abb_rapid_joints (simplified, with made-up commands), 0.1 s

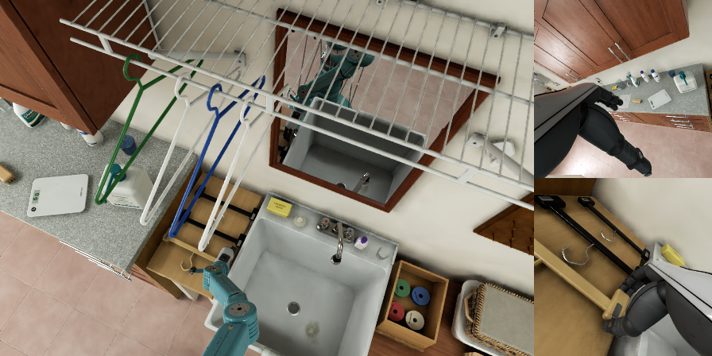R joints 36 37 -78 54 11 -41 108, 464 -408 816, 4 4 -100, 71 -70 0, 54, tips 15 12 124, 21 80 125, 4 80 125. L joints 162 20 -101 38 110 -115 20, 351 241 1743, 0 0 -100, -100 0 0, 96, tips 15 12 123, 21 -106 124, 4 -106 125. Torso joints 514. Camera 63 -412 2272, 43 -17 -89, -34 -94 2
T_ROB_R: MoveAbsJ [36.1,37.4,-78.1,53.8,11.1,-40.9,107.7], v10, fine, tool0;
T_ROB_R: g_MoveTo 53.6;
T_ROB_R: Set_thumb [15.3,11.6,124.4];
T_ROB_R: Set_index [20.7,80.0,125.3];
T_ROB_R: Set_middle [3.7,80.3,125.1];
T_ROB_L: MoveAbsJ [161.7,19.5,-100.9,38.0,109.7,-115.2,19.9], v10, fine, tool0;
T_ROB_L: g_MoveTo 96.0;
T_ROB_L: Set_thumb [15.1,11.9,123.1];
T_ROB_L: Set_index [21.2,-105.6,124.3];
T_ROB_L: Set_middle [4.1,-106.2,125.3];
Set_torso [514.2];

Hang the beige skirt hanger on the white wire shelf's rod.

T_ROB_R: MoveAbsJ [36.3,39.1,-77.8,56.9,11.6,-42.6,107.4], v150, fine, tool0;
T_ROB_R: g_MoveTo 38.6;
T_ROB_R: Set_thumb [18.0,49.1,114.7];
T_ROB_R: Set_index [20.2,55.3,119.6];
T_ROB_R: Set_middle [4.1,66.4,121.5];
